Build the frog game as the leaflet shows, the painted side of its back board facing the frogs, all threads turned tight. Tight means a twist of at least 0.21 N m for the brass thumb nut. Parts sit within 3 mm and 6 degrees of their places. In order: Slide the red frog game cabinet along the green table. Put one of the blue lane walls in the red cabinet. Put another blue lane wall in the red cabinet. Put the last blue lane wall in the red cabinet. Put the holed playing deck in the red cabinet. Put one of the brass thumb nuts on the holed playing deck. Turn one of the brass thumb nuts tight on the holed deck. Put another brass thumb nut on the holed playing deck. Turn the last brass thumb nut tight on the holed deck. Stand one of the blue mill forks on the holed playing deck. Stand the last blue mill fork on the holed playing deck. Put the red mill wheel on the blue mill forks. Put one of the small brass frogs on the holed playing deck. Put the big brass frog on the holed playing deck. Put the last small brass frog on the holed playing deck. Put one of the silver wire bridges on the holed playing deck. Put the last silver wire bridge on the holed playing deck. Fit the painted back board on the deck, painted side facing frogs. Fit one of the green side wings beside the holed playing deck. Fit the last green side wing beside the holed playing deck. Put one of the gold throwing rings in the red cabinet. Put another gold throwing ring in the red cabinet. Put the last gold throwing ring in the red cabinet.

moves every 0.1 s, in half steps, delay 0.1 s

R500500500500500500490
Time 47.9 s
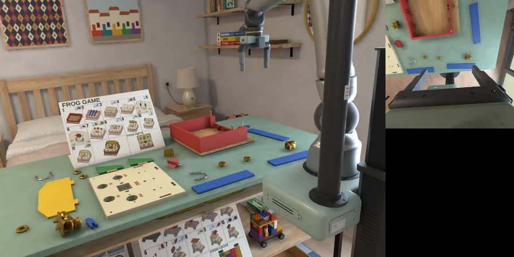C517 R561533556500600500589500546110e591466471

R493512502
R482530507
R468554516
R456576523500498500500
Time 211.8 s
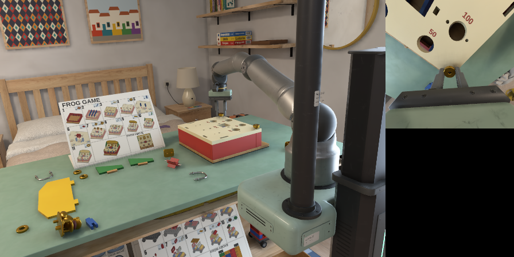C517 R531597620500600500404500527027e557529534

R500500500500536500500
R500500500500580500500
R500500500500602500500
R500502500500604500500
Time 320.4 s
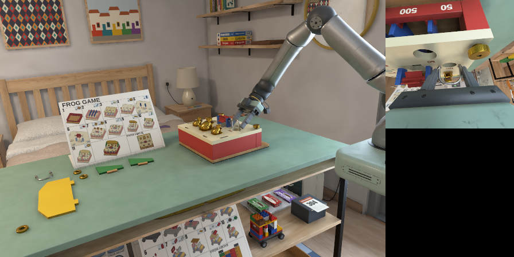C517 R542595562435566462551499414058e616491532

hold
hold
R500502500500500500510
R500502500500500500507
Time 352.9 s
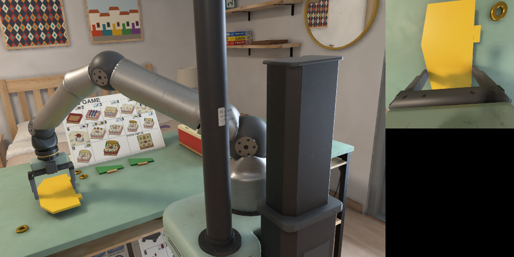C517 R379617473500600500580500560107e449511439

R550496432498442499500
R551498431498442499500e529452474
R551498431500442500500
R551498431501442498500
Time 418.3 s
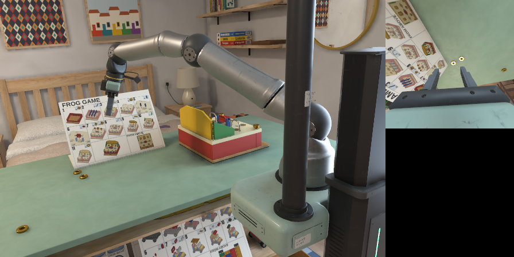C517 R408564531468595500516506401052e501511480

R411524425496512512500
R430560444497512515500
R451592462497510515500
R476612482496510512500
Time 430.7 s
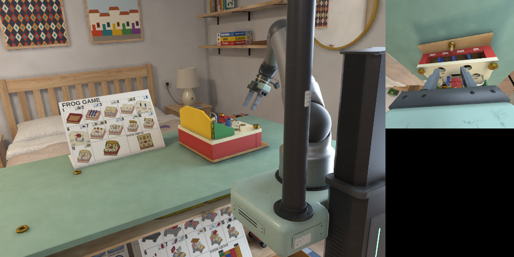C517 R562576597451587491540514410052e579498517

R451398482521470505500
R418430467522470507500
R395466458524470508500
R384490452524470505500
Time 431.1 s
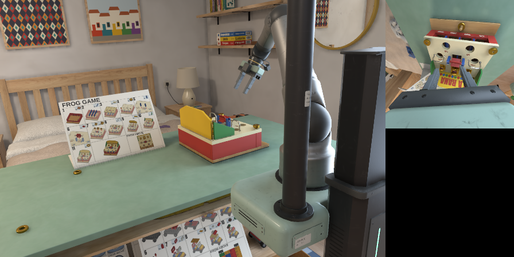C517 R545561591448585495559531425052e574487506

R383498454524470505500
R381500453524470505500
R382498451522472504500
R382498451522472504500
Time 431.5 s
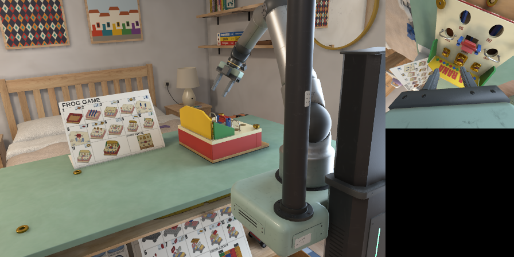C517 R518560580447585498572544447052e567481498

R383500454524472505500
R383498454524472505500
R382498451524472505500
R382500451525472503500
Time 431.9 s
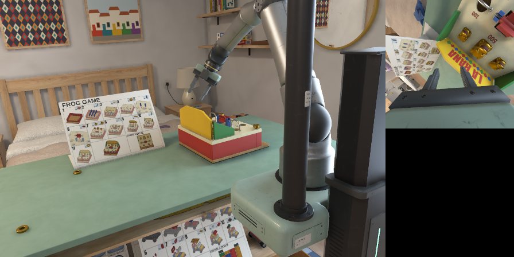C517 R492560570444583502580554473052e560478493

R382498451525472503500
R381498453523472502500
R383500454524474500500
R381498453526474502500
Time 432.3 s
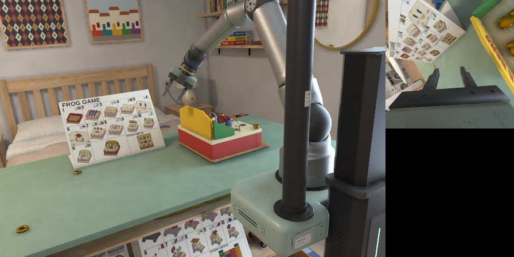C517 R466560560443582505582557501052e552479491

R382498451525472503500
R384500452525472503500
R382500451526474502500
R382498451527474500500
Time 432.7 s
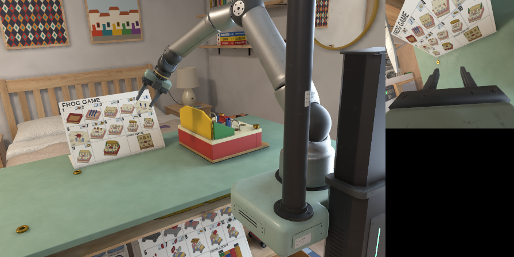C517 R439560549440580508578555530052e540483490

R383498454527474500500
R383498454527474500500
R381500453527474500500
R382500451527474500500
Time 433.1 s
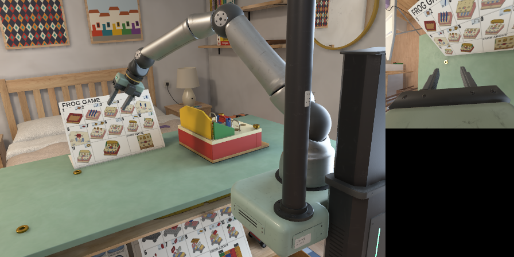C517 R412559538439578512569546556052e524491487

R384500452527476500500
R384508452527474500500
R389526456528472498500
R416562469528474498500
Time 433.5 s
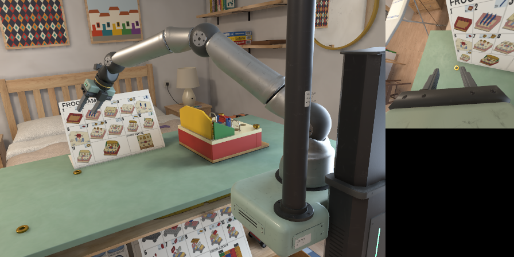C517 R387562528437576515556531577052e506506483

R449598482527476500500
R476618495526478499500
R494628501521482498500
R502622501518484499500
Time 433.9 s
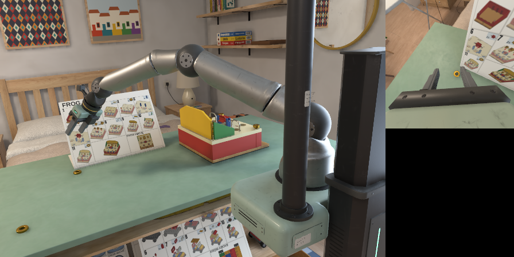C517 R379586525435574518542514590052e498517483

R502614504518484499500
R500598503516486499500
R502580501513490499500
R502554501508494499500
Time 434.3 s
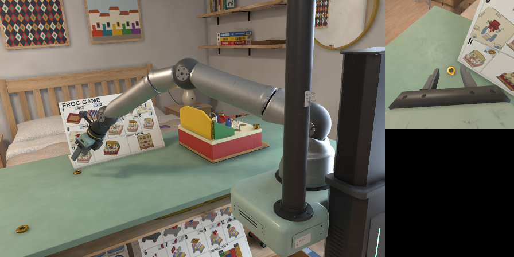C517 R379608526434572520532503595052e495527485

R500532500506496499500
R500516500
R500508500
hold
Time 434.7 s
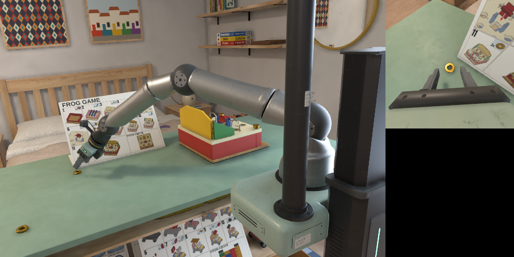C517 R379613526434572521530500595052e494530486

hold
R500500500
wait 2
R490512503500498500500
R479524505
R475530507
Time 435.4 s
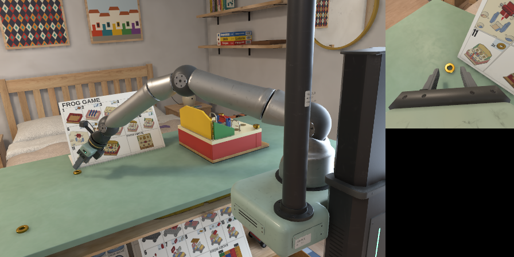C517 R378615526434572521530500595052e493535486

R478524506
R482520507
R486516505
R492508501
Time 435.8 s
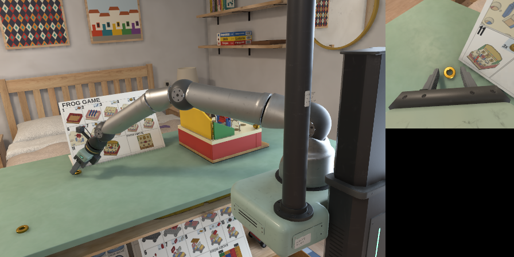C517 R373620528434572520530500595052e490544486

hold
hold
R500500500500500500467
hold
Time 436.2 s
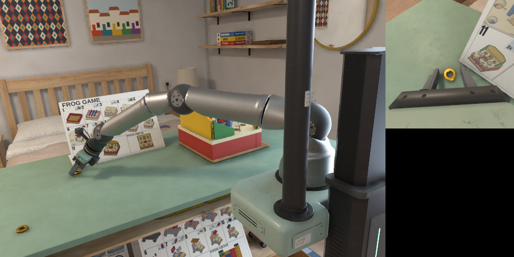C517 R373621528434572520530500595047e490545486

hold
hold
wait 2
R503478500
R506452502
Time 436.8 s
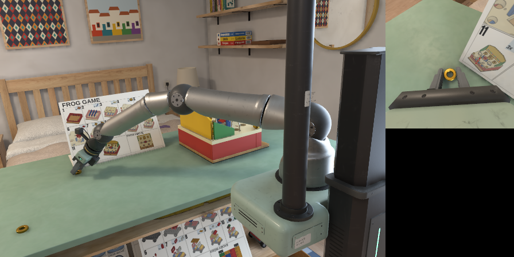C517 R373621528434572520530500596031e491544486

R521424508500498500500
R541412515500494500500
R553396522500492500500
R558392522500492497500
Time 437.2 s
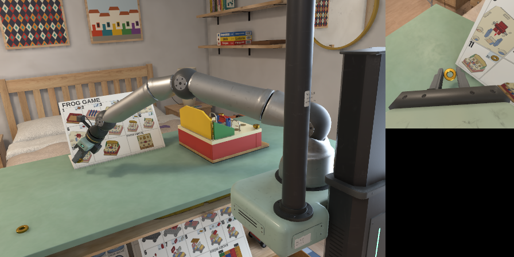C517 R379603530433571519527500596031e499524490

R559392521500492497500
R561392522498490499500
R566394526498490499500
R573402529498490499500
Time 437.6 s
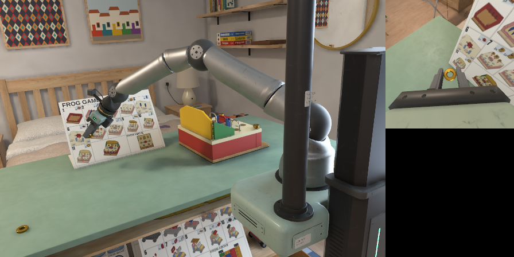C517 R392579535432572515521500598031e514506495

R588424532498490499500
R602448540498490499500
R611472544500490500500
R616492545500490500500
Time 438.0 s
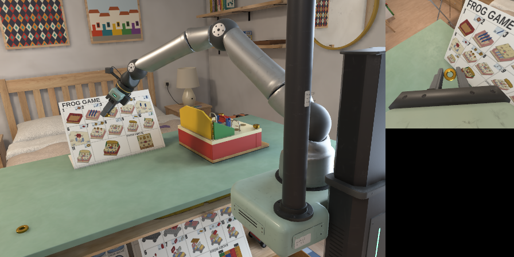C517 R413564543432572510514500599031e535495502

R620500546498490499500
R620500546498490499500
R617500546498490499500
R619502547500490500500
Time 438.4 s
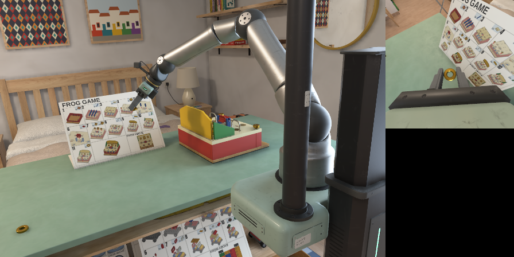C517 R439564552432573505507499600031e557491508

R619502547499490502500
R619500547497490500500
R619500547498490499500
R617500546500490500500
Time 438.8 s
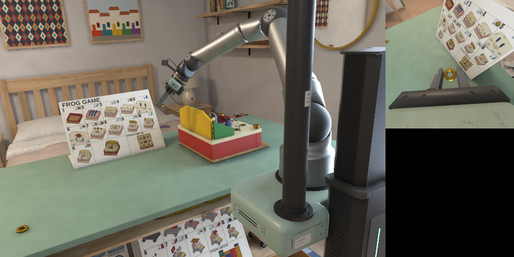C517 R466564562431573500500500600031e577492512

R619502545500492500500
R619502547498492499500
R617500546500490500500
R617502546499490502500
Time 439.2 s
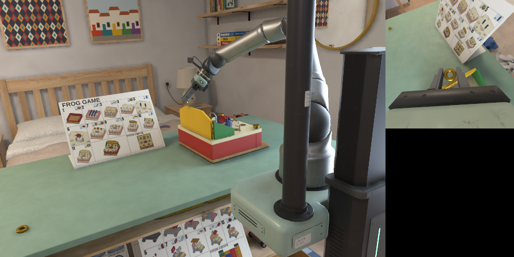C517 R492564572432573495493500600031e594495512

R617500546499490502500
R616504545500490500500
R614518544500492500500
R613532543498492499500
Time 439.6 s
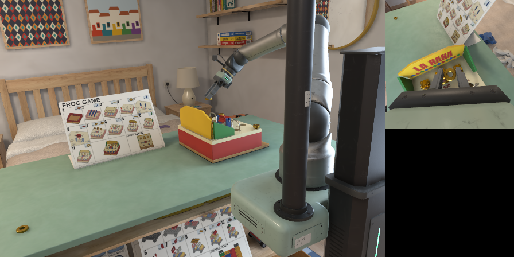C517 R519565582432572490485499599031e606502513

R604552541500490500500
R598568539500490500500
R593576536500492500500
R585578533500494500500
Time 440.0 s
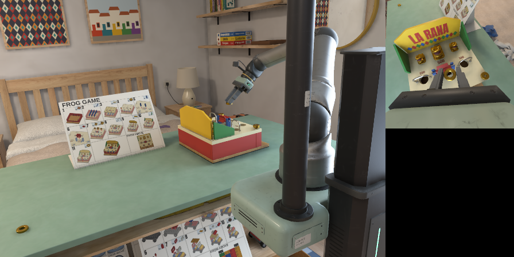C517 R542577591432572485478500598031e614515519

R564580524500496500500
R543578516500496500500
R521572508
R506562505
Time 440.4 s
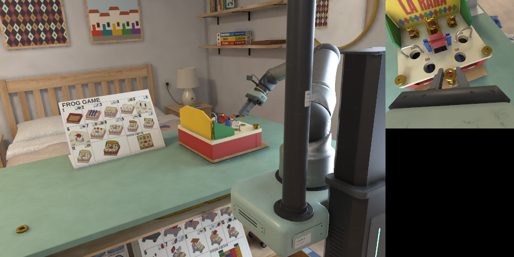C517 R555595596432572482475500597031e617527523

R500544500
R500528500
R500514500
R500508500
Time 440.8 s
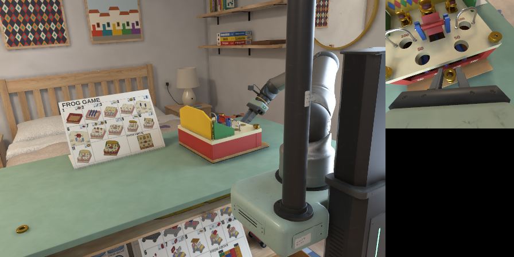C517 R555604596433572482475500597031e618531524

hold
R500500500
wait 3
R500502500
R500508497500500497500
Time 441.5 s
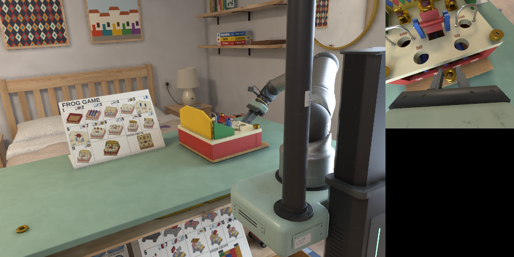C517 R555604596433572483475500597031e618531524

R500512497498500496500
R498510499
R500510500
R500512500
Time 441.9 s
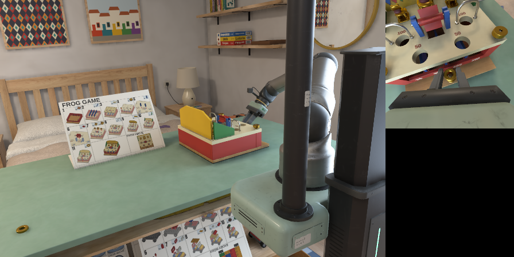C517 R555606595434573482475501597031e617531525

R500512500
R500510500
R500510500
R500510500
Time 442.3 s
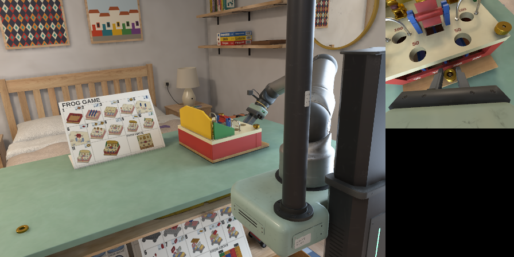C517 R555609595434573482475501597031e617533525

R500510500
R500512500
R500512500
R500510500
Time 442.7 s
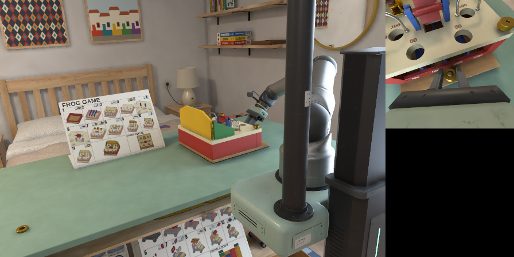C517 R555612595434573482475501597031e617534526

R500510500
R500512500
R500512500
R500510500
